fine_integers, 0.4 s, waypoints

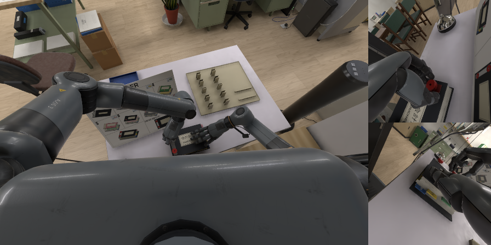R 324 -156 725, -2 24 -97, -25 94 24, 29, tips 58 103 74, 34 144 95, 6 153 101, -22 145 97. L 330 49 785, 0 0 -100, 86 -51 0, 30, tips 17 -24 124, 26 -70 125, 6 -70 125, -13 -40 66. Base. Head -4 68. Camera 106 -4 1500, 38 -2 -93, -7 -100 0
32363,-15650,72526,-3915,30857,3804,2902,5810,10342,7367,3354,14444,9466,560,15344,10066,-2191,14453,9653,33007,4874,78475,-27301,-15476,8,2972,1717,-2395,12385,2562,-7003,12470,560,-7030,12473,-1312,-4028,6634,0,0,0,-663,11855

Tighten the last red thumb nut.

32165,-16039,71528,-3943,31015,2771,1311,5784,10355,7365,3349,14310,9572,360,12835,12078,-2195,14475,9651,33038,5095,78414,-17182,-26224,-51,2987,1729,-2405,12386,2552,-6998,12472,560,-7069,12476,-1320,-4027,6645,-1,11,2,-666,11855
